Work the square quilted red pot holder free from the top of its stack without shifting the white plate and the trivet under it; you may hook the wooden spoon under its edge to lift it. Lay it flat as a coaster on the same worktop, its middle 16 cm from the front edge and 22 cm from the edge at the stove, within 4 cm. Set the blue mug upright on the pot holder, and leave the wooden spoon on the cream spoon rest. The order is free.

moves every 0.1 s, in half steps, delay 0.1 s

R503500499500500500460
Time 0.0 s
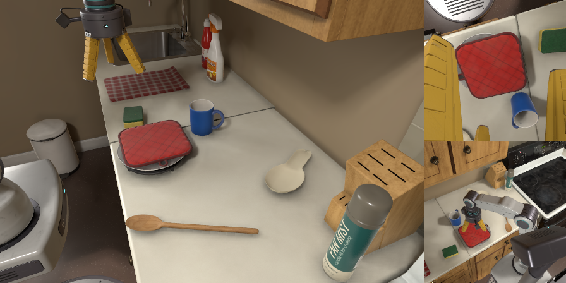C537 R440572413500600500462500593101e401504360

R505504491500502500460
R512512479500504500460
R526526461500506500460
R538540440500510500460
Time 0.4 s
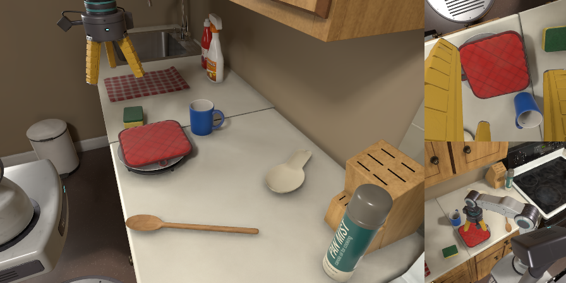C537 R442574410500600500464500593090e401504359

R546552426500516500460
R551556419500518500460
R554558416500518500460
R555560414500518500500
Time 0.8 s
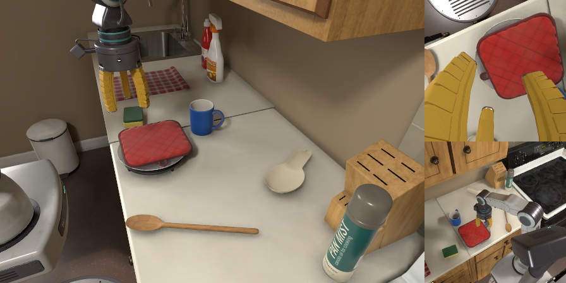C537 R452585394500600500475500597057e403504355

R555560414501520498500
R553560413501520498500
R552560415500520500500
R554560416500518500500
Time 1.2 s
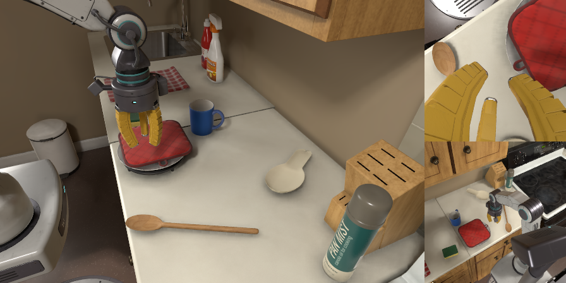C537 R464600373500600500491500600031e412505352

R555560414500518500500
R555560414500518500500
R551558417501516498500
R549554424501512498500
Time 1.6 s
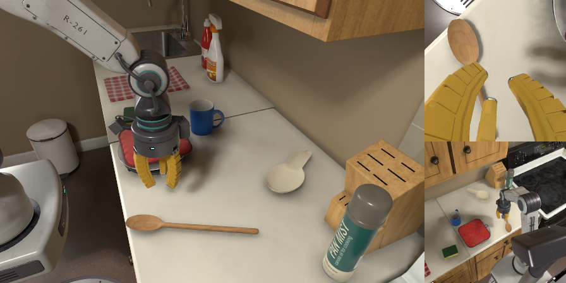C537 R474612357499600500503500600031e422509349

R541542439501508498500
R529530458501506498500
R515516478
hold
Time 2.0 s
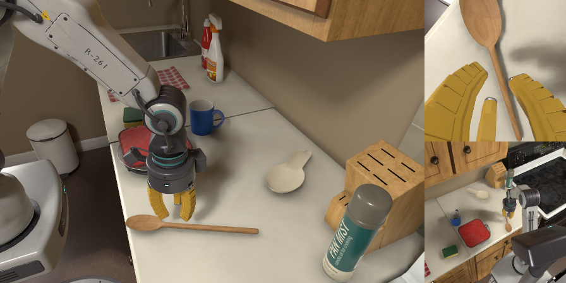C537 R481620345500600500509500600031e432514344

hold
R500502500
R502514501
R502528501
R503544503
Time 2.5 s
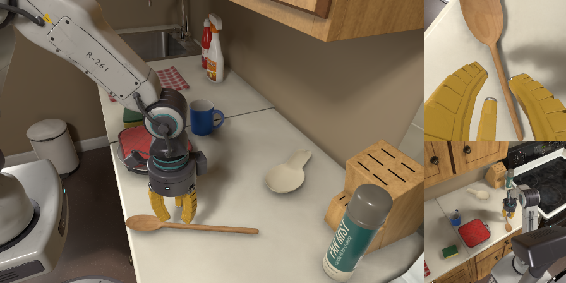C537 R482622345500600500509500600031e435516343

R503554503
R501550503
R500538500
R500524500
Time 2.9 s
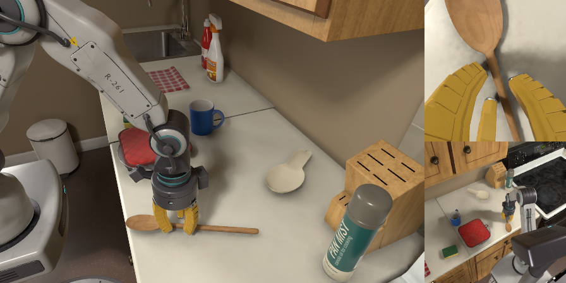C537 R482632345500600500509500600031e440519344

R501512498
R500510500500500500490
R500510500500500500490
R500510500500500500490
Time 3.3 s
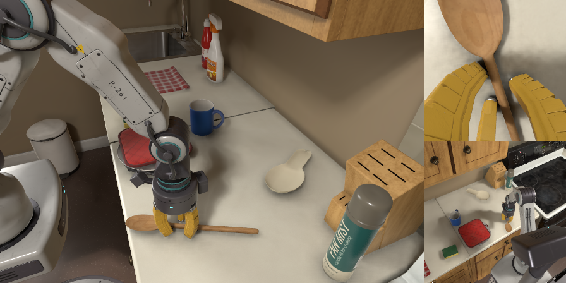C537 R482634345501600500509500600032e442521344

hold
R503510499500500500490
R503510499500500500490
R503510499500500500490
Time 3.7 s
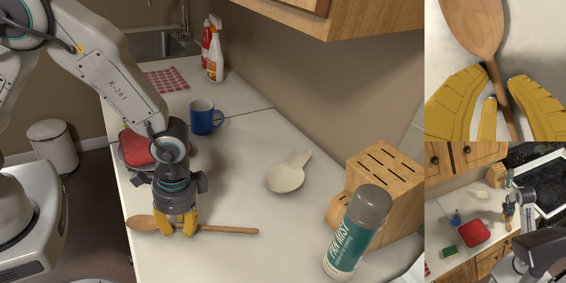C537 R482634345500600500509500600027e442521344

hold
hold
R503510499500500500491
hold
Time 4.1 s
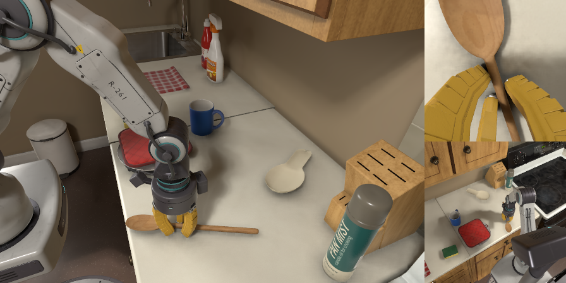C537 R482634345500600500509500600020e442521344

hold
R504496501
R504484501
R502462501
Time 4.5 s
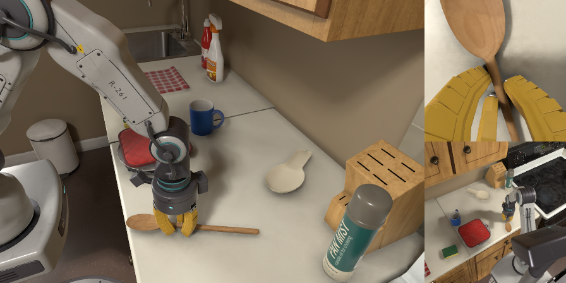C537 R482634345500600500509500600018e442521344

R501446498
R501452498
R500468500
R500484500
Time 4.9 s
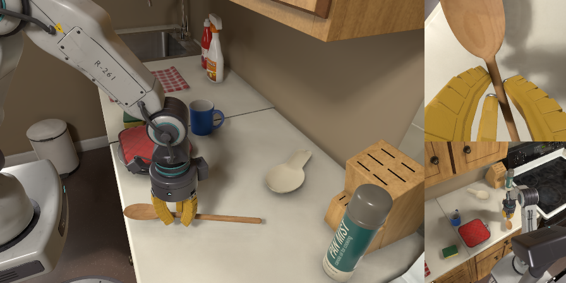C537 R482624345500600500509500600018e436516344

hold
hold
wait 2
R501486509500488496500
R506468524500472489500
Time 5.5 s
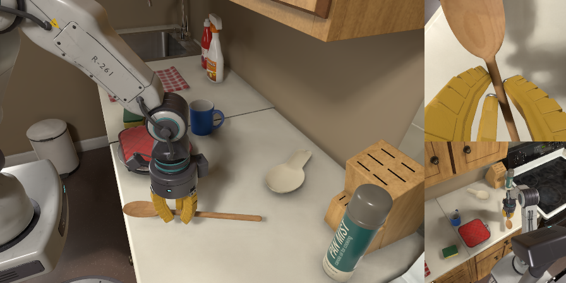C537 R482623345500600500509500600018e435515344

R526448544500454483500
R550440560498440478500
R577448566496438477500
R599464566496444477500
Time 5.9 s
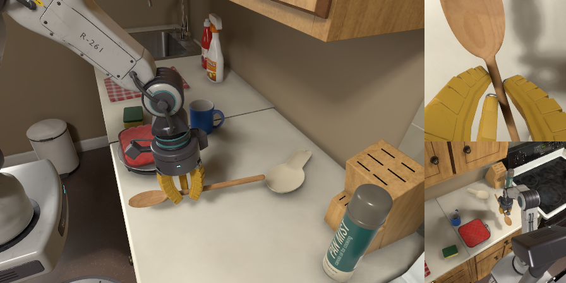C537 R488613354512599501476501597018e428512347

R613480563497454480500
R616490560496460481500
R616496554496466481500
R618500550496470483500
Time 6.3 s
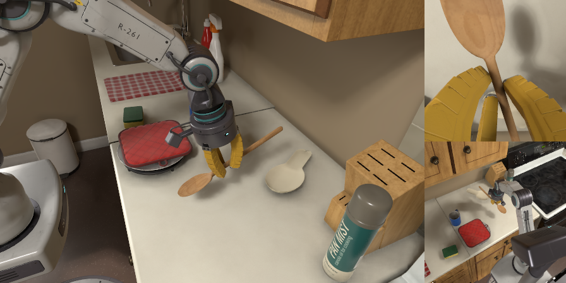C537 R511607368525597505443510582018e438518352

R616504545498474484500
R607508539497478486500
R581506529498486489500
R551506518499492491500
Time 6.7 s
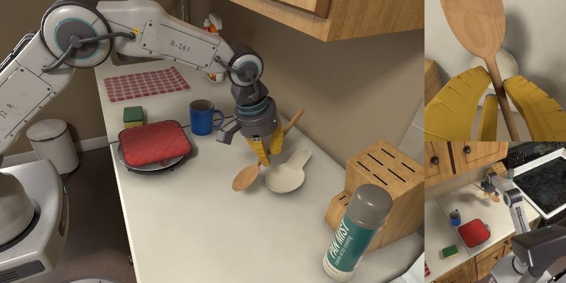C537 R536608378533594508429519568018e453534357

R525502508500496496500
hold
hold
hold
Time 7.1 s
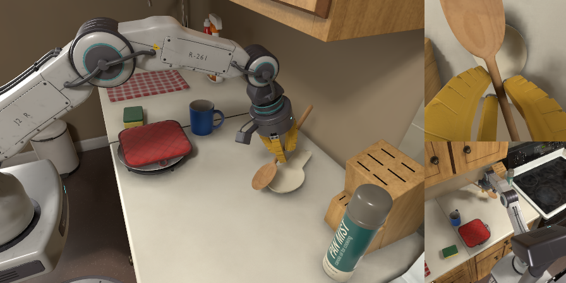C537 R543608380536593509427522565018e457540359

hold
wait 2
R500498496
hold
hold
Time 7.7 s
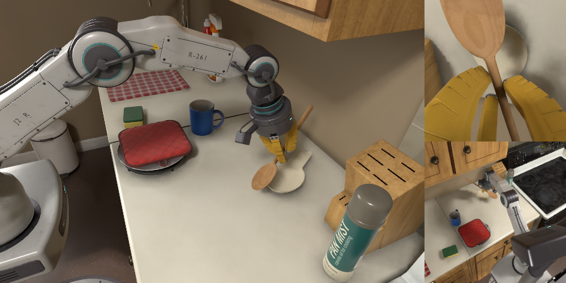C537 R543608380536593509427522565018e457540359

R500500500
hold
R501504503
R508508507
R518518514500498500500
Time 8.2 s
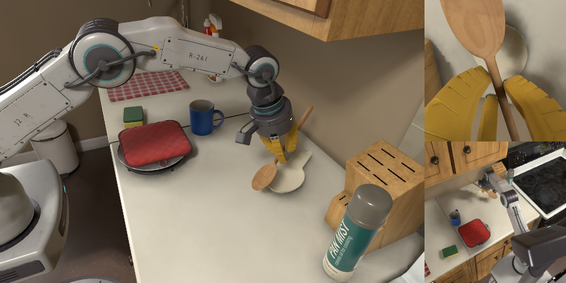C537 R543609380536593509427522565018e457541359

R528528522501496498500
R532536527
R536536529501498498500
R529534524500498500500
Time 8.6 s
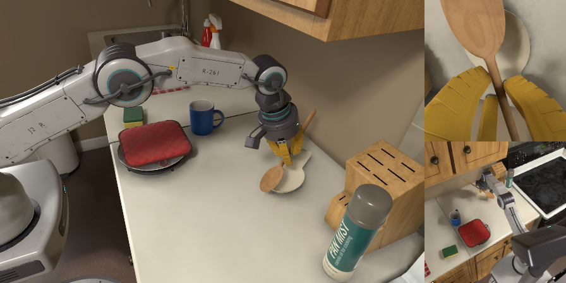C537 R549615385536593510426522563018e463551362

R518530515500498500500
R508522507
R504512501
R500506500501500498510
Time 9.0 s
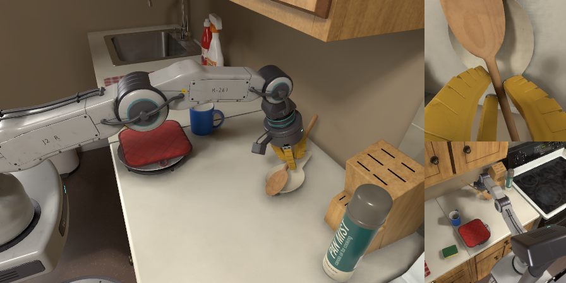C537 R553621388536593510425522563018e467565364

R499502497500500500505
hold
hold
hold
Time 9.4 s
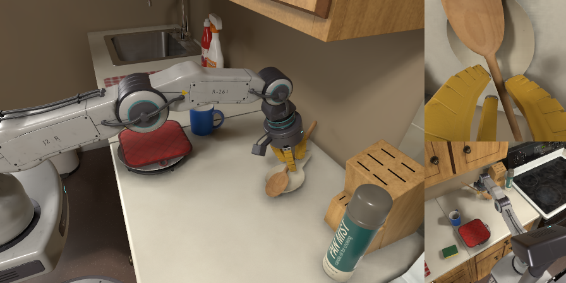C537 R553622388536593510425522563024e467566364

hold
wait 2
R498490499
R494478498
R481462495
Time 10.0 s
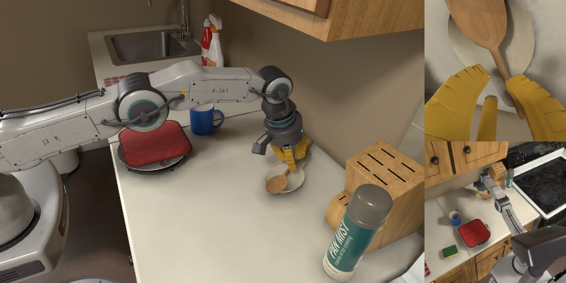C537 R553621388536593510425522563024e467565364

R464452488
R448450484
R437458480
R441468481
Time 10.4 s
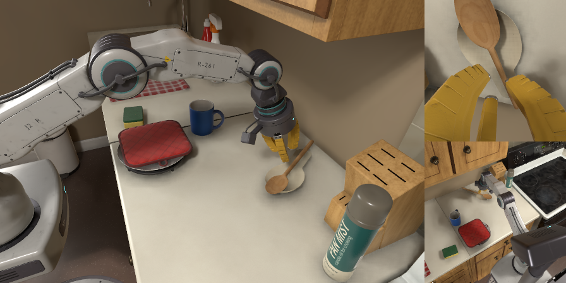C537 R545611386536593510425523563024e461547362

R455478485
R474490490
R491496496
hold
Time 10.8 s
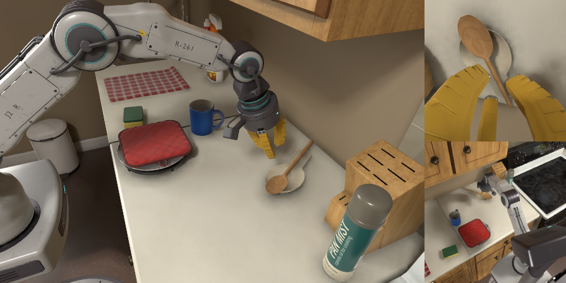C537 R536607383536593510425523563024e452534360

hold
R496500499502502501540
R483494504506512500540
R465488514513524499540
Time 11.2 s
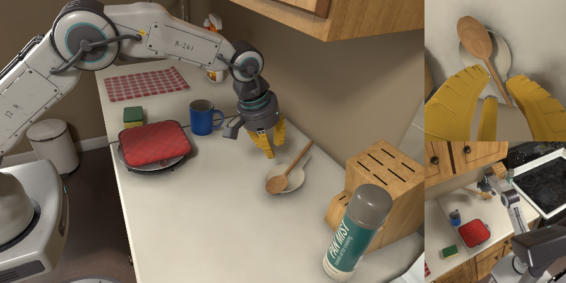C537 R535607384536593510428521566024e451532360

R434478526525542497540
R406470537535558498540
R389464543542566501534
R383464547548570504500
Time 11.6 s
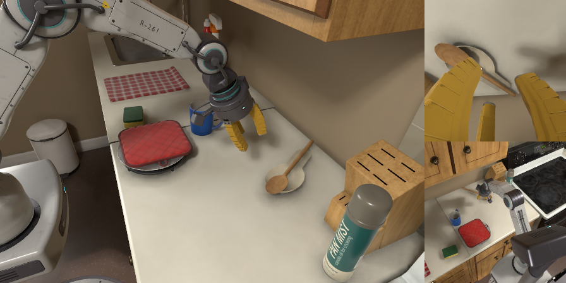C537 R520602390542589515454506589050e440522360

R381464548553568508500
R380464550554566510500
R382466551556562515500
R381466553557558518500
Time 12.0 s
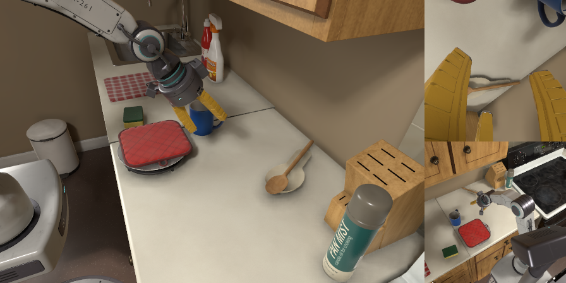C537 R494594400549583527504467594073e418508357

R380464554560554523500
R378464554560550528500
R378466554561546532500
R378466554561542536500
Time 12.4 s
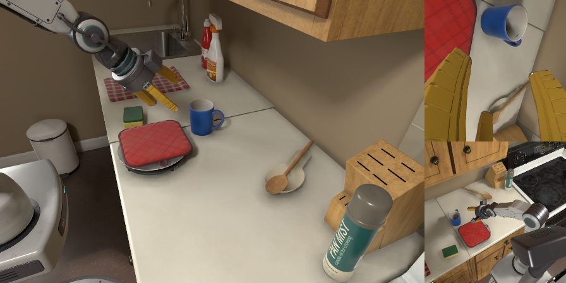C537 R469586411550575542545435562073e399503350

R376464555561538543500
R376464555558534548500
R381466553553530551500
R391468548547524550500
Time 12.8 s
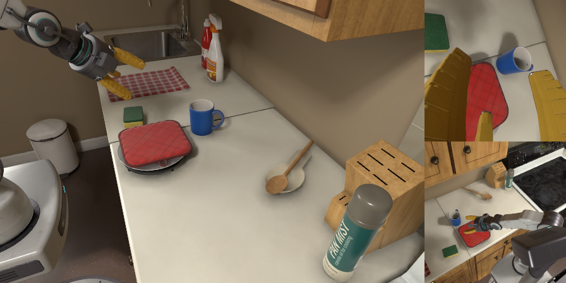C537 R440577422541566563580441509073e385502337

R415476536535516542500
R443486525523510528500
R470494516511504515500
hold
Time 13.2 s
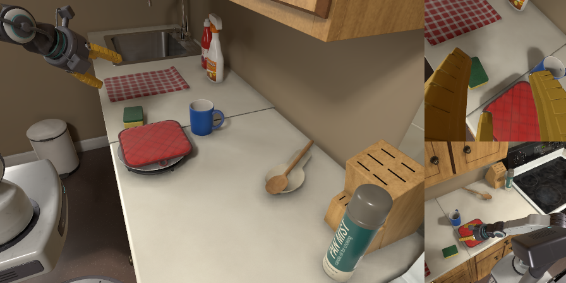C537 R428574428534561572591460491073e383502332

R497498503499498502500
hold
hold
hold
